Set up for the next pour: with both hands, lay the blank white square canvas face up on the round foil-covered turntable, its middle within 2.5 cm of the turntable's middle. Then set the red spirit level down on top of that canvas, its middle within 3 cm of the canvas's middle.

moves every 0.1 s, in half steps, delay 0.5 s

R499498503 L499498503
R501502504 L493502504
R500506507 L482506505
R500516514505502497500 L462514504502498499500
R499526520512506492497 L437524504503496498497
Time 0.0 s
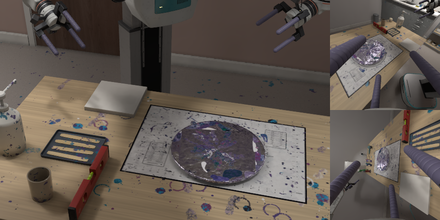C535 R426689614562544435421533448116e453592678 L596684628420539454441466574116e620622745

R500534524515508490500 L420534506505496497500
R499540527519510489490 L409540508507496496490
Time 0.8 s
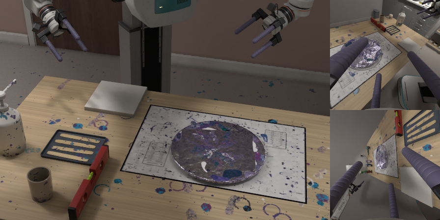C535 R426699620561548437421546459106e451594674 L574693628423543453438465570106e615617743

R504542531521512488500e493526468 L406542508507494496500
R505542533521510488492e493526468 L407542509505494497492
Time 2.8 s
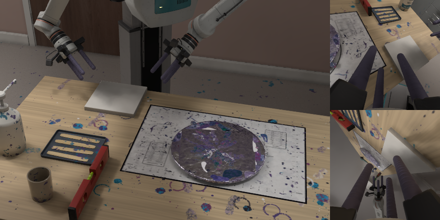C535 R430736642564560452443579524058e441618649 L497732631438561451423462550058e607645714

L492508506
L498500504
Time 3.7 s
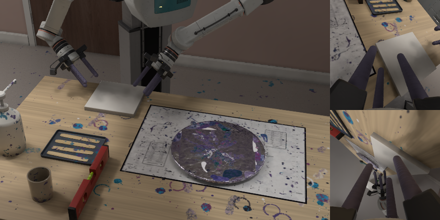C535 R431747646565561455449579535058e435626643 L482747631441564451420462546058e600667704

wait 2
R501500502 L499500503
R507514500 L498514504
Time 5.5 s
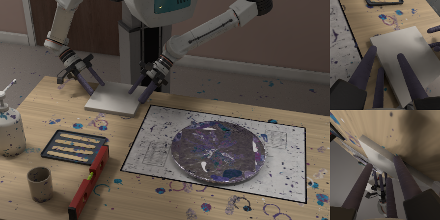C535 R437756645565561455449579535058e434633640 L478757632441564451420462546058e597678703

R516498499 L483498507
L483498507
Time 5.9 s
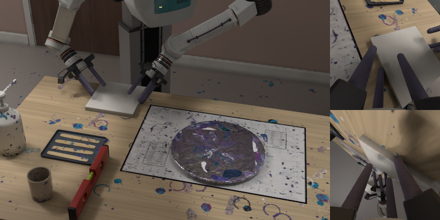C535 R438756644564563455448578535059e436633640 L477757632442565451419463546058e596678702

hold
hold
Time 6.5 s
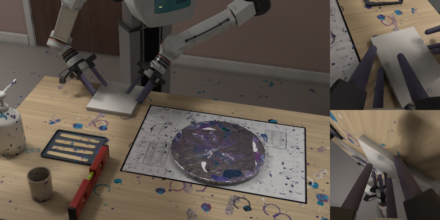C535 R440756644563563456448577536059e438632640 L475757633443565451419464546058e595678702

R510466501 L496464505
R519456492 L506454498
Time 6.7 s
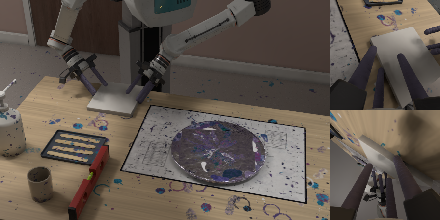C535 R440756644564563456448578536059e438632640 L475757633442565451419463546058e595678701

R528452484 L514452488
R527462482 L515460487
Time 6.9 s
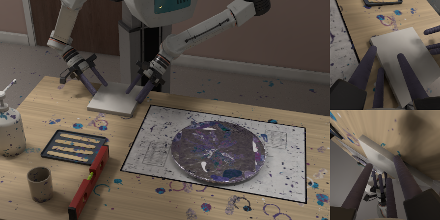C535 R440756644564563456448578535059e438632640 L475757633442565451419463546058e595678701

R523476487 L512474489
R514486493 L504486495
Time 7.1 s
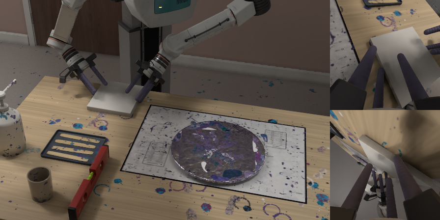C535 R440754644564563456448578535059e439631640 L475755632442565451419463546059e595677701

hold
L494496506
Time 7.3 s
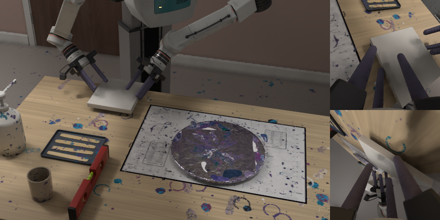C535 R441750643564563456448578535059e443627642 L476750632442565451419463546058e596673702

Le493496497
hold
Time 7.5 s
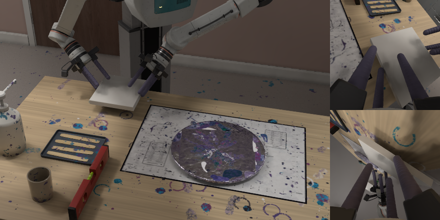C535 R444746641564563456448578535059e449623644 L478746630442565451420462546058e596668703

hold
R511496495e512506497 L502496499
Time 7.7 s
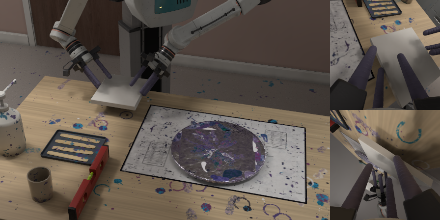C535 R445745640564563456448578535059e451622645 L479745629441565451420462546058e597666703

R520494487e527504497 L513494491
R535492474499498498500e544498502 L529492478
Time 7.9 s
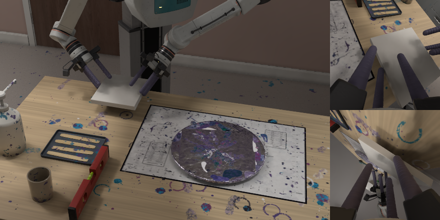C535 R445745640564562456449578535059e451622645 L479745629442565451420462546058e597666703

R551490461e562496506 L543492467501498502500
R564490448499496498500e580498509 L559490455500494500500
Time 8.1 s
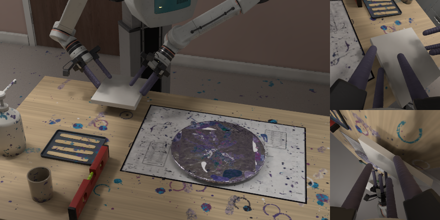C535 R445744640564562456449578535059e451622645 L479745629442565451420462546058e596665703

R573492437499492498500e590502512 L569490449498492501500
R577494429499488498500e589506515 L576492449499488503500
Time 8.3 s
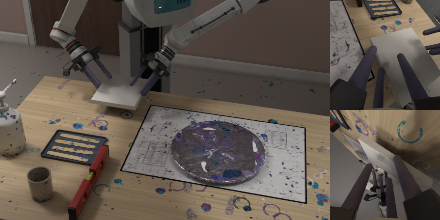C535 R446744639564562456449578535059e452622644 L480745628442565451420462546058e596665703

R579494428499484498500e582510515 L576494449499486503500
R577494429499484498500e574514513 L576494449500484500500
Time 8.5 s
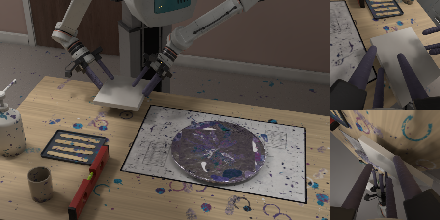C535 R449744637565562456449578535059e456621645 L483744626441565451420462546058e597663703

R577496429499484498500e565518511 L575496450500482500500
R577498429499484498500e556522508 L575496450498482501500
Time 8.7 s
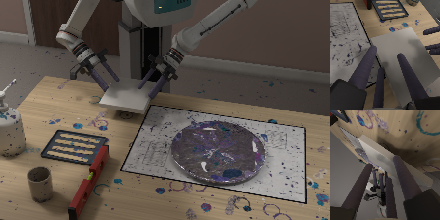C535 R455743631565562457448578534058e465621646 L489744620443565450419462544058e598659704

R579496428499482498500e549526505 L576498451498482501500
R580496429499482498500 L574498453500482500500
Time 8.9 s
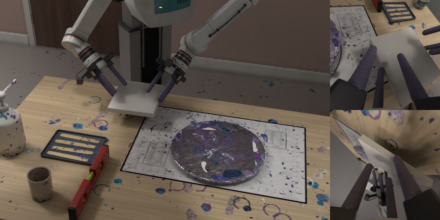C535 R464743623567562460447578532059e475621648 L498743614445565447417462541058e599657706

R580496429499484498500 L573498451500482500500
R579498430499484498500 L571498452499482503500
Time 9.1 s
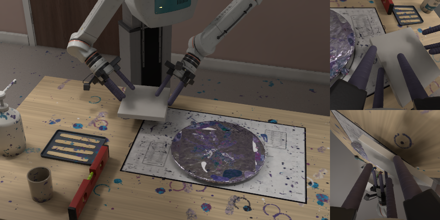C535 R472743615570562464445578528058e483623650 L507743608448565444415462536058e601656707

R579498430499484498500 L571498452499482503500
R579498430499484498500e527544489 L571498452498482501500
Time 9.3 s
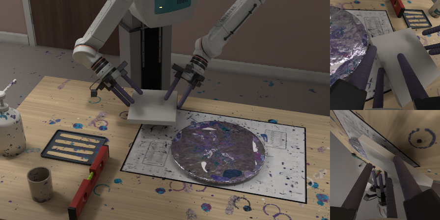C535 R480743607572562469443578525058e489625651 L516743603452565441413462530058e602656708

R579496430499484498500e523550487 L571496452498484501500
R580496432499486498500 L570498450498484501500
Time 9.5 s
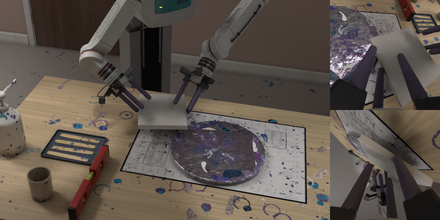C535 R489743599574562474441578520059e493627651 L525743597456565438411462524058e604657708

R581496431499488498500 L572498449498484501500
R581496431499490498500 L570496446498488501500
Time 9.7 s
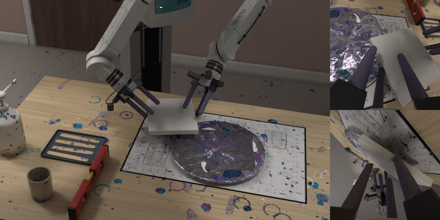C535 R497743591576562479440578517059e496630651 L533744592460565435409462518058e605659709

R582498435499492498500 L570498443499492503500
R573500444 L564500448
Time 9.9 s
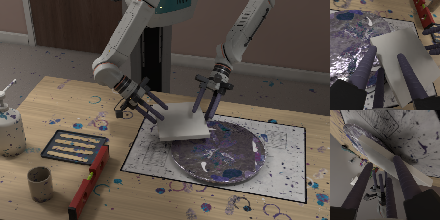C535 R506743583577562484439578513058e499635650 L541744586465565432408462512058e606661709

R561502454 L551502458498498501500
R542508469498500497500 L533510473
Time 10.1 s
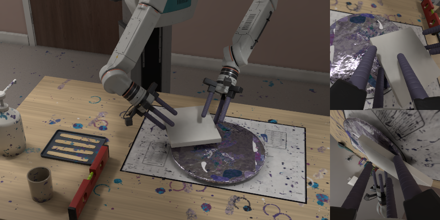C535 R514744576578562489439578509058e501639649 L550744580469565431408462507058e606664708

R526514485 L517516486
R514514496 L504516495
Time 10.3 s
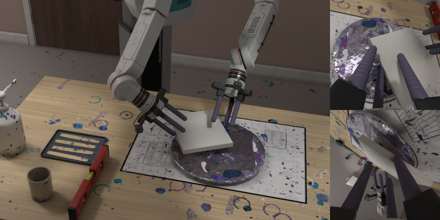C535 R523744568578562493438578507059e501645647 L558744574472565429407463502058e606669708

R507510500 L498510501
R504504502 L495502503
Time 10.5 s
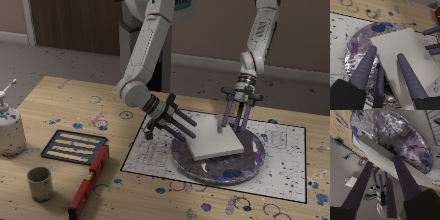C535 R531744561578562494438578506058e502650645 L566745568473565429408462501058e604676707

R505500504 L495498503
R505498504500500500500
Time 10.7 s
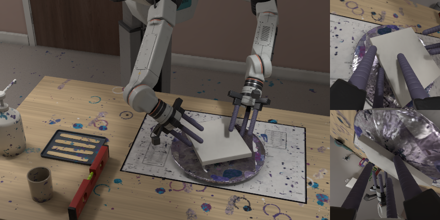C535 R535746557578562494438578505058e502654644 L571746564473565429407462501058e602681705

hold
hold
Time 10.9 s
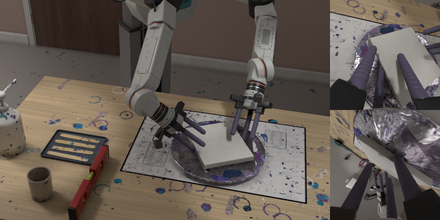C535 R537748556578562494438579505059e502656643 L572749563473565429407462501058e600683705

R502500503 L493500504
R502504503 L495502503
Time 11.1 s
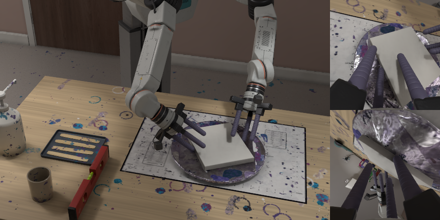C535 R537749556578562494439579505058e501657643 L572750563473565429407463501058e600684705

R497504502 L499500506
R491498501 L504496507
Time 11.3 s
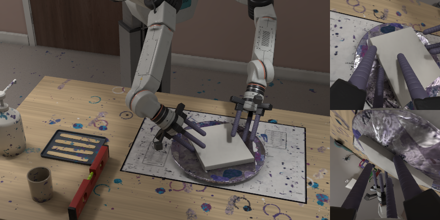C535 R537749556578562494438578505059e502657643 L572750563474565429407463500058e600684705

R484494498 L514494510
R479492497 L521492513
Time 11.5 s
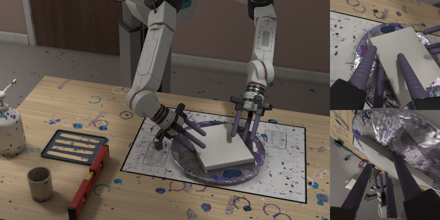C535 R537749556578562494438578505059e502657643 L572750563474565429407463500058e600684705

R474484498 L524482515
R469468497500502500500 L529470519
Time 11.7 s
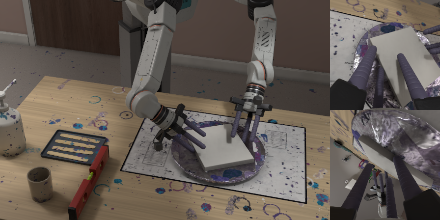C535 R537750556578562494438578505058e501658643 L572751563473565428407463500058e600685705

R460446498498510501500 L538454532
R453432498496518505500 L545444545
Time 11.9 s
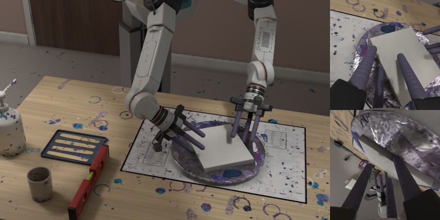C535 R536751556578562494438579505058e501658643 L572751563473564428407462501058e600685705

R443442490494526509500 L549448551
R433464480495532511500e517476518 L552460552
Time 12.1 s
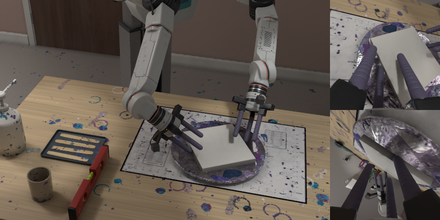C535 R534750555578562494438579505058e500658642 L575750564473564428408462501058e602685706

R429484470495534511500e517496510 L551470548
R429494466495534511497 L550474546
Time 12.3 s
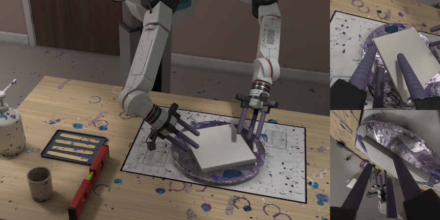C535 R530747554578562493439579505058e498656642 L578747566473564428408462501058e605683708

R426494465495534511500e507502503 L547476545e536484539
R426492465494536509500e511506505 L545476542e531486535
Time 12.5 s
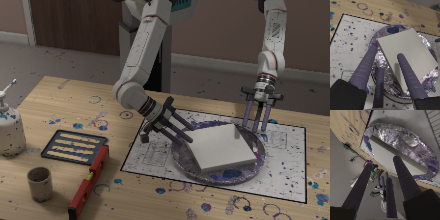C535 R525740554577563487438578509058e499649644 L583742570473564428407462501058e612678712

R426494465492536510500 L540476538e526494531
R427498467493536512497 L535482534e522500529
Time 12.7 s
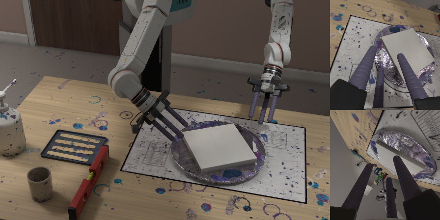C535 R518736551572565477436576515058e501645647 L588737576473564428408462501058e619675718

R426498465495536511500 L529484529e517504522
R424498466495536511500 L526486524e513502520
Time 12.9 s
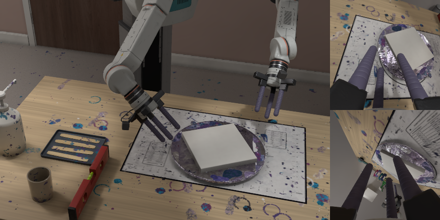C535 R510735547566567467436574522058e502644648 L594734581473564428408462501058e624673723

R424498466492536510500 L519488521e510502515
R426498468492534510497 L517490518
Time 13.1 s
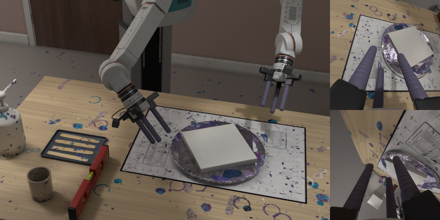C535 R501735543558569457437572529055e503644648 L599732585473564428407462501058e628670728

R426502468493534512500 L511494512
R424500466493536512500 L506494508
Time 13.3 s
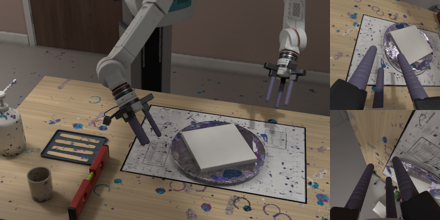C535 R493734539549570448438570536052e504645649 L603730589473564428408462501058e631669732

R426504468495536511500 L501496504
R425504471495536511500
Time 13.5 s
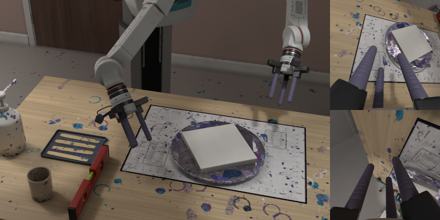C535 R485734534539570441441569543052e505646649 L606729592473564428408462501058e633668734

R426512473493536512500
R427518474492534510500
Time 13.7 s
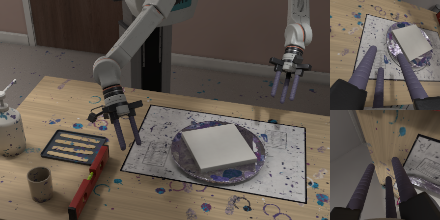C535 R477734530528570434445568548049e506648649 L608728594473564428408462501058e634668736

R438530479494526509500 L499498503
R454536485496518505500
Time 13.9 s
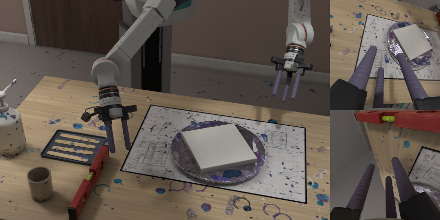C535 R468735526516569430449567554049e506651648 L609727594473564428408462501058e634668737

R477524494
R493506500
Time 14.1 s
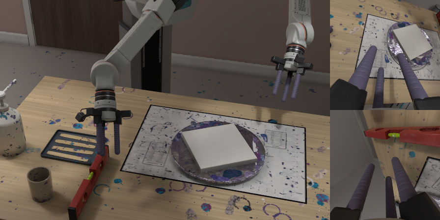C535 R460735522504569427454566560049e505654647 L609727594473564428408462501058e635668737

R501496504
hold
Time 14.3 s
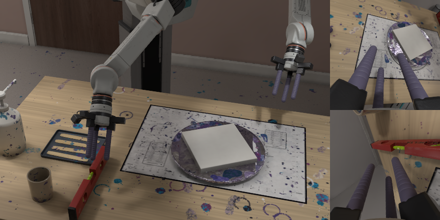C535 R452737519492567426460566564049e504658645 L609727594473564428408462501058e634668737

hold
hold
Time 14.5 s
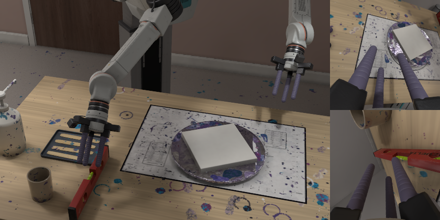C535 R446742517485565426463566566049e502662643 L609727594473564428408462501058e635668737

hold
L499496506
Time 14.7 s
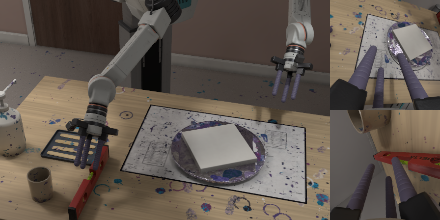C535 R445743516484565426463566566049e502663642 L609727594473564428408462501058e635668737

hold
hold
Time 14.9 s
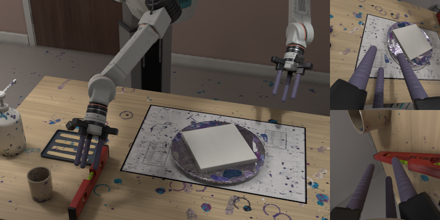C535 R445743517484565426463566566049e502663642 L609727594473564428408462501058e635668737

hold
R499506498500502500500
R497516492
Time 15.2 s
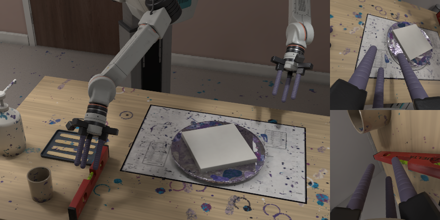C535 R445743517484565426463566566049e502663642 L609727594473564428408462501058e635668737

R496532486
R494544480
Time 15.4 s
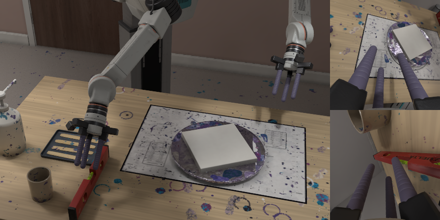C535 R445743517484565426463566566049e502663642 L609727595473564428408462501058e635668737

R494546480
R493542483
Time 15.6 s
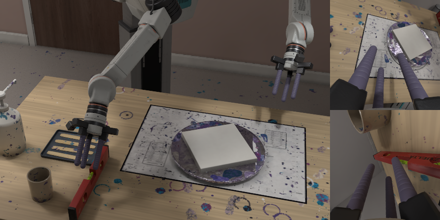C535 R445743517484565426464566566049e502663642 L609727595473564428408462501058e635668737

R497530488
R497518492
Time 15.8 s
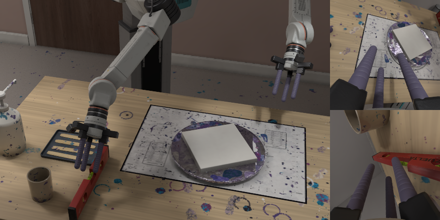C535 R445746515484565426464566566049e501664642 L609727595473564428408462501058e635668737

R499508498
R498502501
